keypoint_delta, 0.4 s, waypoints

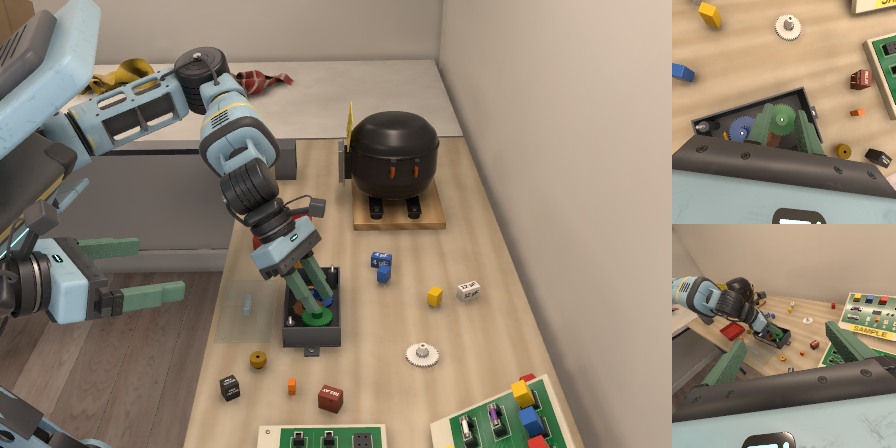R -223 463 654, 76 29 58, 62 -3 -79, 110. L -39 681 874, 49 83 -28, -49 -1 -87, 32. Base. Camera 742, -1 53 85, 100 1 0

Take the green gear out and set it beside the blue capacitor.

R500500500499499500499499500 L499518500516498528485498472 B500499500
